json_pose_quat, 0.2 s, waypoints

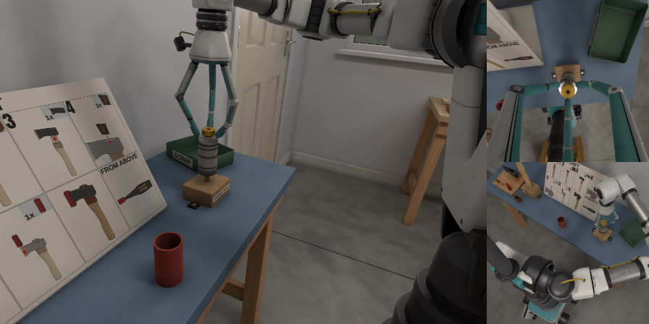R 484 -189 169, 0 1 -100, -70 -72 0, 38, tips 0 -26 199, 22 13 200, -22 13 200. Camera 246 391 392, 23 -87 -43, -95 -29 8
{"arm": {"position": [0.484, -0.189, 0.169], "rotation": [0.003, -0.926, 0.377, 0.001], "gripper": 0.038, "thumb": [0.000, -0.026, 0.199], "index": [0.022, 0.013, 0.200], "middle": [-0.022, 0.013, 0.200]}}

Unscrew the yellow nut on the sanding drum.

{"arm": {"position": [0.483, -0.189, 0.169], "rotation": [-0.001, -0.756, 0.655, 0.000], "gripper": 0.039, "middle": [-0.022, 0.012, 0.199]}}
